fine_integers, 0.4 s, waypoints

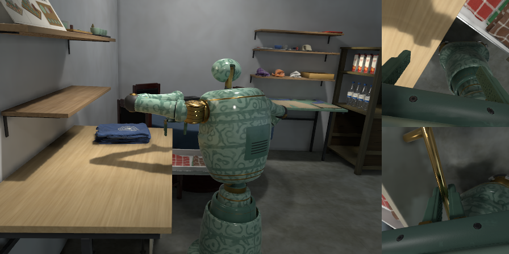R 343 -300 630, 30 45 -84, -46 -70 -54, 11. L 362 166 909, 1 0 -100, -25 -97 -1, 110. Base. Camera -1005 1105 1397, 77 -59 -26, -60 -80 5
34335,-29991,62981,-24720,7457,-2213,1141,36164,16638,90889,-31118,3946,-217,11000,0,0,0

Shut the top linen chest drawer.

34807,-29251,62940,-24731,7465,-2217,5,36184,16649,90883,-31120,3946,-218,11000,7,-13,-2
